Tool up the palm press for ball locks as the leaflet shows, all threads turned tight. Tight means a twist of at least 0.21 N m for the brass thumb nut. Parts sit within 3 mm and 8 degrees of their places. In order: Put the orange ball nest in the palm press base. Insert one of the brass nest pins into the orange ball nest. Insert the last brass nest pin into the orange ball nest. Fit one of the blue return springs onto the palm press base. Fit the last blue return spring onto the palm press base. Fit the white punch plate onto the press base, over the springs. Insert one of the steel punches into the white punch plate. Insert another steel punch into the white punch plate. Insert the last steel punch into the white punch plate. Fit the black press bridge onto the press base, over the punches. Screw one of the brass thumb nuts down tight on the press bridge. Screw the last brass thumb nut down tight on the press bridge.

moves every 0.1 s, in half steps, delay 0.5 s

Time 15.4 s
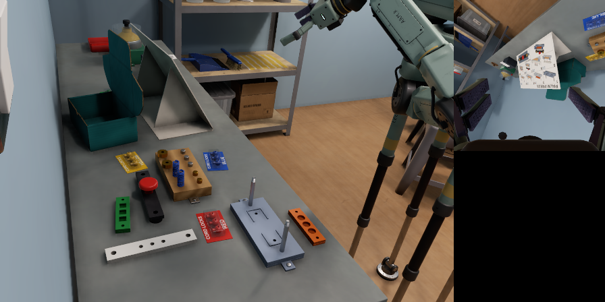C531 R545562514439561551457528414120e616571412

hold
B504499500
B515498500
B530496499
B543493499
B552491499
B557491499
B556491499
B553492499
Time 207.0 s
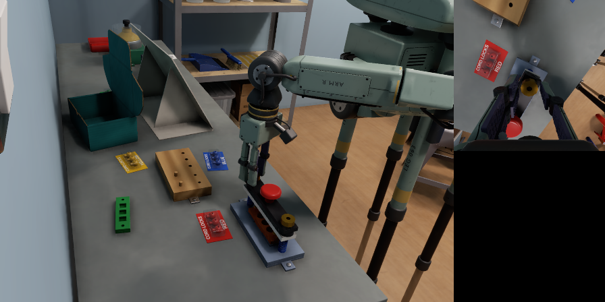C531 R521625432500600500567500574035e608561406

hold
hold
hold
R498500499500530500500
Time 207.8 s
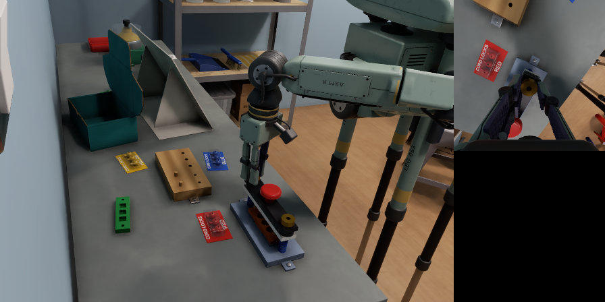C531 R521625433500600500567500574025e608561406

R500500500500604500500
R500500500500606500500
R500500500500602500500
R500500500500604500500e497512496
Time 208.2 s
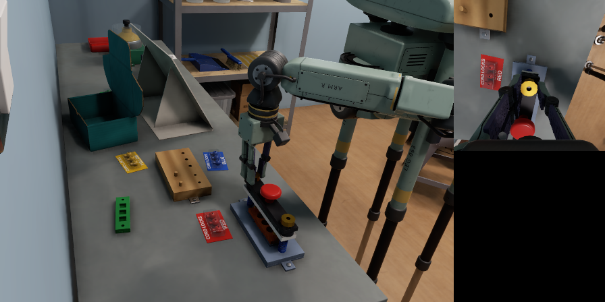C531 R521625433500600500594500534025e606569403

R500500500500604500500
R500500500500602500500e504492502
R500500500500602500500
R500500500500604500500e499510497
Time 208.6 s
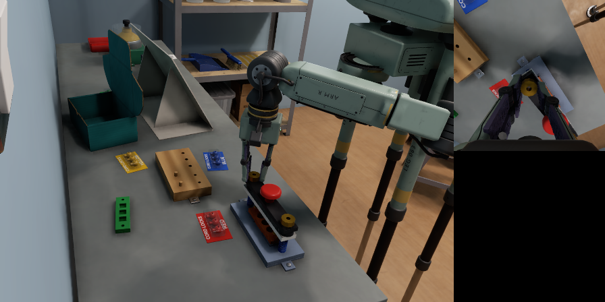C531 R521625432500600500591500458025e604578400

R500500500500604500500e502496501
R500500500500600500500
R500500500500602500500e503500499
R500500500500604500500e502496501
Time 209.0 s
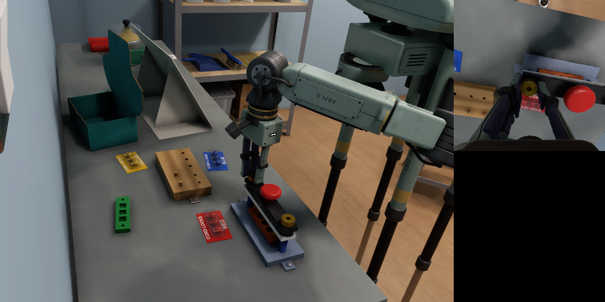C531 R521625432500600500536500407025e604578400

R500500500500600500500e502496501
R500500500500602500500e503500499
R501500498500598500500e499510497
R501500498500582500500e504494502
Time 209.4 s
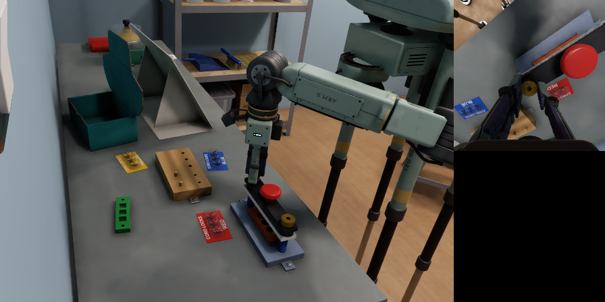C531 R521625433500600500460500409025e604579400

R501500498500560500500e504484505
R501500498500544500500
R501500498500538500500
R501500498499536502500
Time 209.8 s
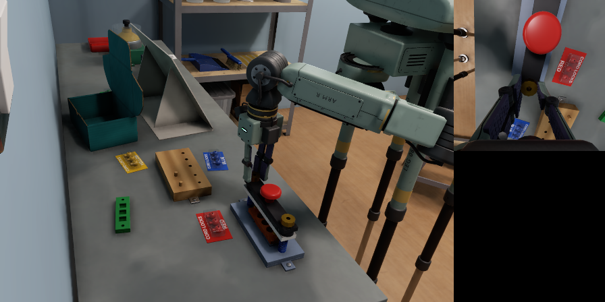C531 R521625433500600500407500463025e604579400

R501500498499534502500
R499500497500534500500e504492502
R499500497500534500500e506478505
R501500498499532502500
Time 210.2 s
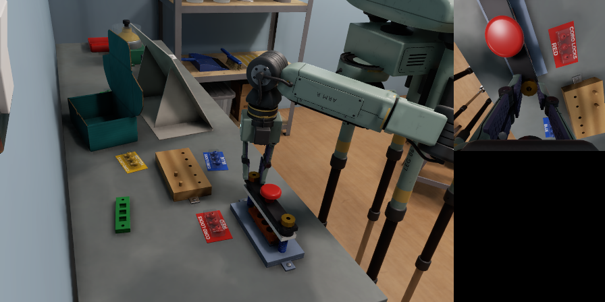C531 R521625433500600500400500506025e604579400

R501500498497534501500
R499500497498534499500
R499500497500534500500
R499500497500534500500e498504499
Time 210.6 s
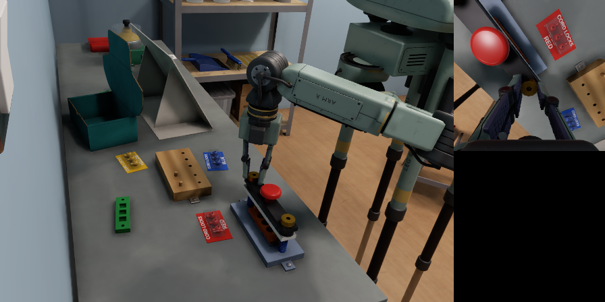C531 R521625433500600500405500532025e604578400

R499500497500534500500e503486504
R499500497500534500500e508476506
R499500497499536502500
R499500497499536502500
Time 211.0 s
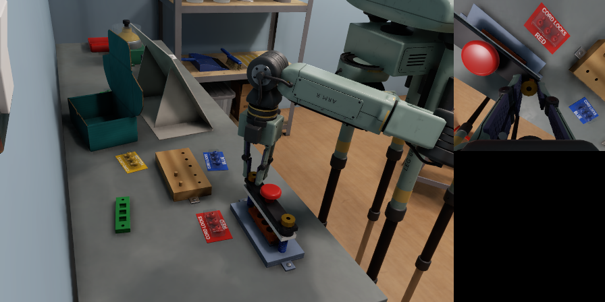C531 R521625433500600500417500555025e604580399

R499500497499536502500
R498500499498534499500
R498500499498534499500
R496500498499526502500
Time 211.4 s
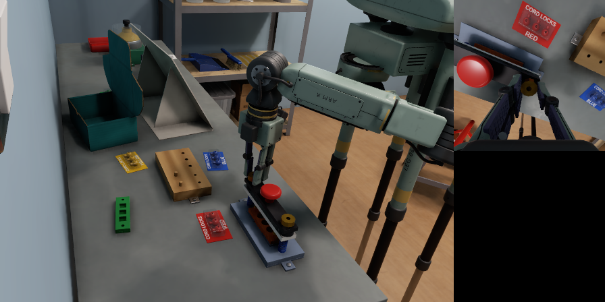C531 R521625433500600500434500575025e605578400

R500500500500500500500
hold
hold
hold
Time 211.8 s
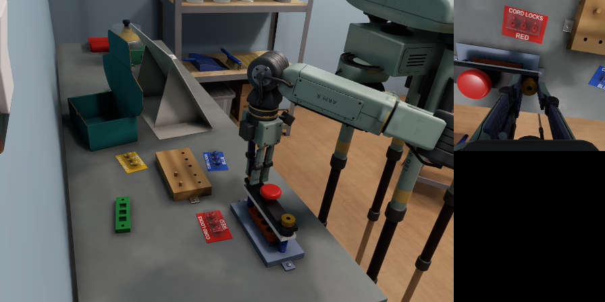C531 R522625433501600500455500589025e603580399

hold
R500500500500498500500
R500500500500508500500e504482505
R500500500500518500500e510470507
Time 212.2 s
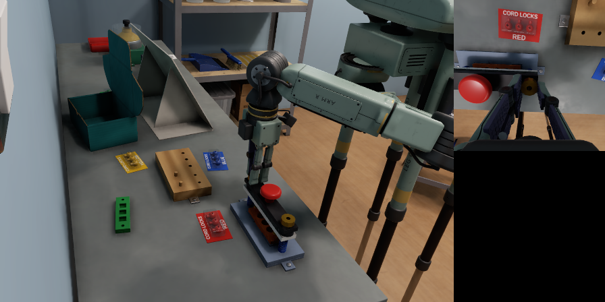C531 R522625433501600500459500591025e603580399

R500500500500524500500
R500500500500524500500
R500500500500516500500
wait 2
R499500502500504500511
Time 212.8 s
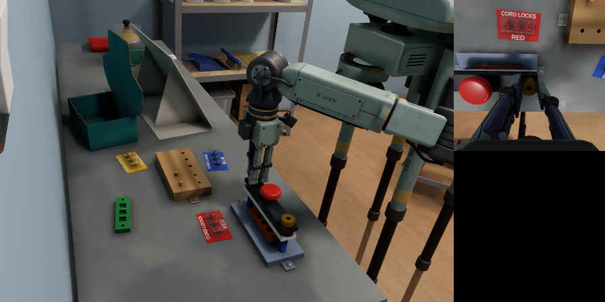C531 R522625433501600500465500594025e605577400

hold
hold
hold
hold
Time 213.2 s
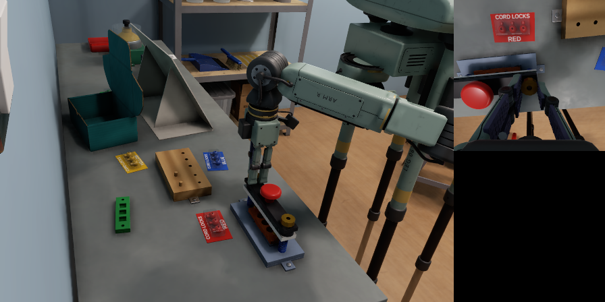C531 R522625433501600500473500596025e604578400

hold
hold
hold
R500478500
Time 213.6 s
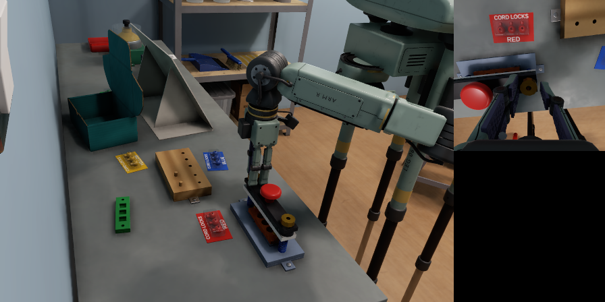C531 R522625433501600500474500597036e604578400

R500454500500500500524
R507432504e503462511
R517420511e511456514
R531428523
R541444530500500500500
R539466529
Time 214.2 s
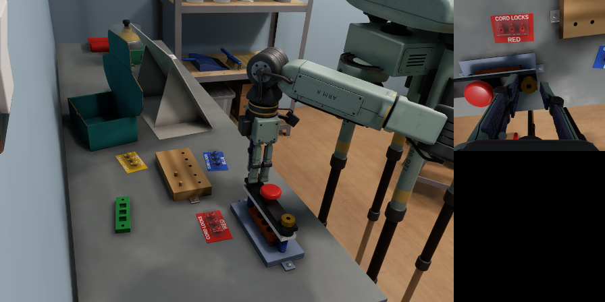C531 R522620433501600500474500597036e604576400

R529482522
R515494510502500501500
R505498503
hold
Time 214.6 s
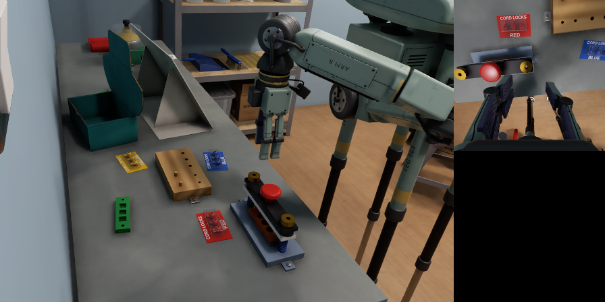C531 R527605437500600500474500597060e608568403

hold
hold
hold
hold
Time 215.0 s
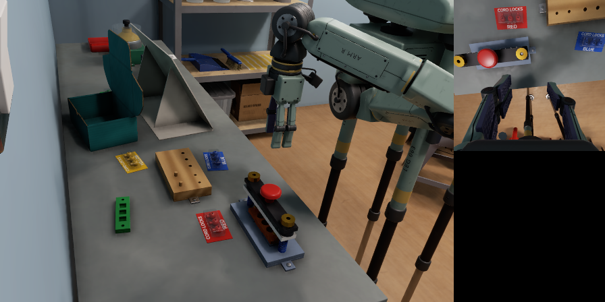C531 R532602440499600500474500597060e611568404

hold
hold
hold
hold
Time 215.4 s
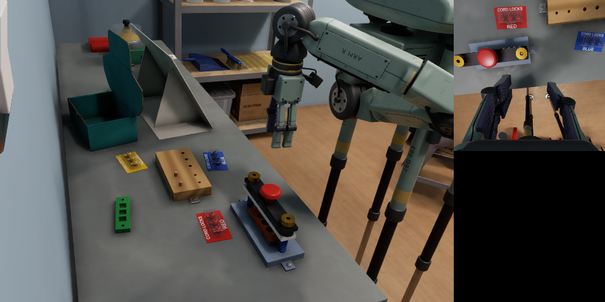C531 R532602440500600500474500597060e611568404

hold
hold
hold
hold
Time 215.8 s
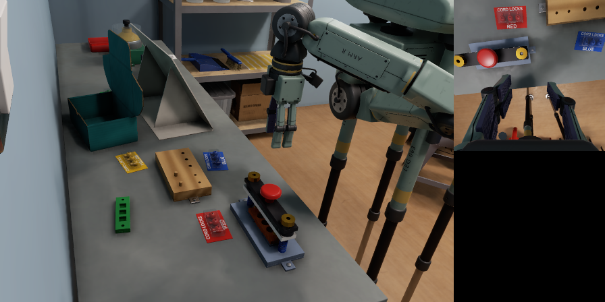C531 R532602440500600500474500597060e611568404

done
